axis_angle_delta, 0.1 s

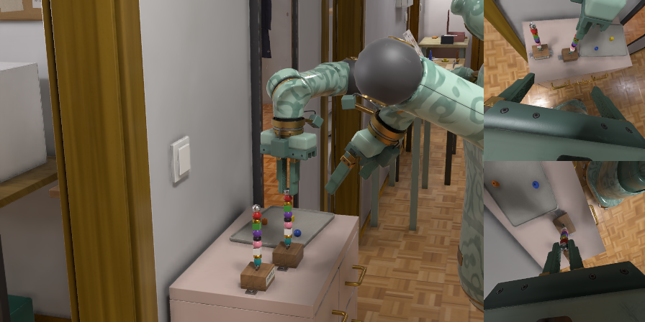R 505 -64 169, 1 0 -100, -90 43 -1, 16. L 375 40 223, 48 -30 -83, -53 -85 0, 110. Camera 362 1358 617, 16 -95 -26, -99 -16 -2

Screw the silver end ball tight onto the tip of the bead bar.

right position: 0.0 0.0 -0.1; rotation: 0.01 0.02 -1.00 15.7; gripper: 1.0
